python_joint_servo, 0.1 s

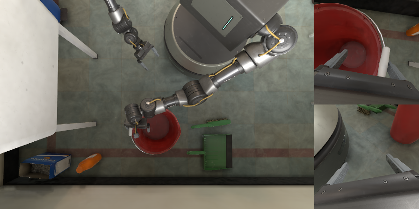R joints 73 44 -124 111 -9 2 -144, 387 -120 174, -2 75 -66, 97 18 18, 110. L joints 58 -7 -37 44 3 -91 -116, 739 125 261, 31 34 -89, 65 -76 -7, 107. Torso joints 130. Camera 584 126 1257, -2 -3 -100, -71 71 0
right.servo_j([1.270, 0.777, -2.169, 1.945, -0.149, 0.043, -2.516])
right.gripper.move(0.110)
left.servo_j([1.004, -0.125, -0.641, 0.768, 0.061, -1.581, -2.016])
left.gripper.move(0.107)
torso.move(0.130)

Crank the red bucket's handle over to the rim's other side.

left.servo_j([1.001, -0.088, -0.657, 0.899, 0.052, -1.680, -2.015])
